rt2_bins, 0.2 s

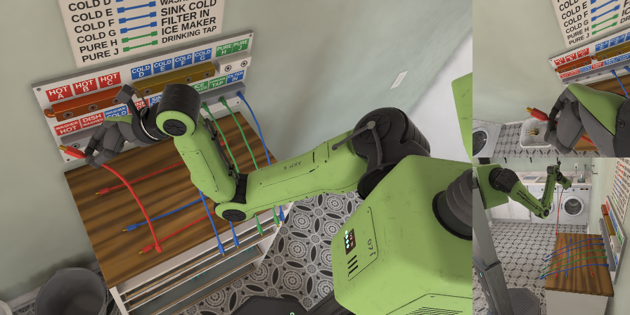R 597 -144 1326, 59 59 -55, 40 -81 -43, 0, tips 17 35 107, 19 52 109, 7 46 62, -10 43 56. Base. Camera 362 231 1904, -6 -60 -80, -99 -7 13

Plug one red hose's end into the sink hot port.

0 96 153 123 156 115 124 254 128 128 128 128 128 128 128 128 128 128 128 128 128 128 128
